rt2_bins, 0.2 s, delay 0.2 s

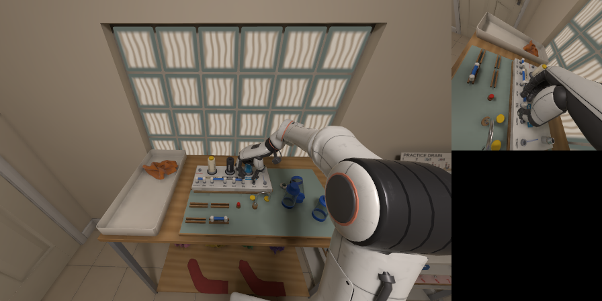R 590 170 152, 0 -2 -100, 27 96 -2, 30, tips 21 41 177, 34 92 178, 9 92 178, -14 57 94, -30 56 85. Base. Camera 28 174 697, 80 16 -58, 19 -98 0

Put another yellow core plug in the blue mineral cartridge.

0 124 123 119 131 128 157 196 128 128 128 128 128 128 128 128 128 128 128 128 128 128 128 128 128 128
